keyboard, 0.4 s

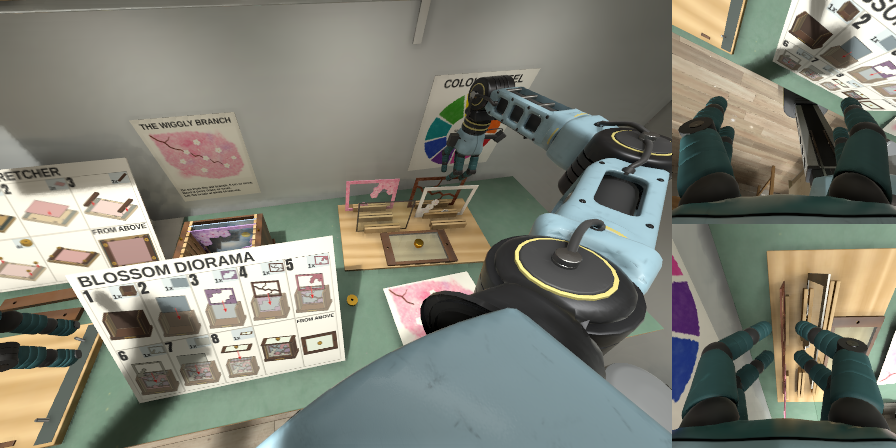R 346 450 564, 0 100 0, 7 0 -100, 23, tips 19 -20 131, 19 19 131, -19 19 131, -19 -20 131. L -344 277 25, 0 100 0, 80 0 59, 112, tips 19 66 131, 19 -66 131, -19 -66 131, -19 66 131. Base. Head -36 51. Camera 1402, 0 78 63, 100 0 0

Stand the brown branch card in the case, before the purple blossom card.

R> f8 q1
